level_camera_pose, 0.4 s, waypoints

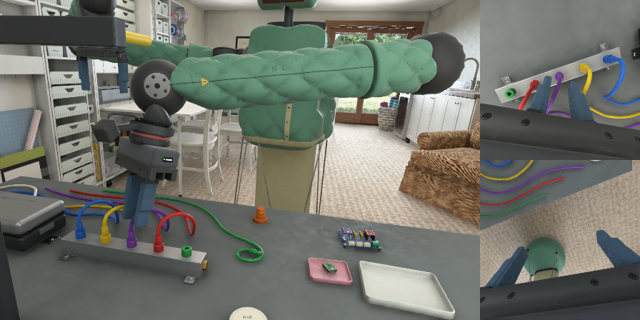R -348 58 810, 0 100 0, -94 0 33, 110. L -161 235 453, -18 97 -19, -72 0 69, 28. Camera 316, 1 28 96, 100 -4 0
R413514453500600500406500533110 L460559363482597481428500569028

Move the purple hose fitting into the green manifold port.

L459565362482597481428500569028
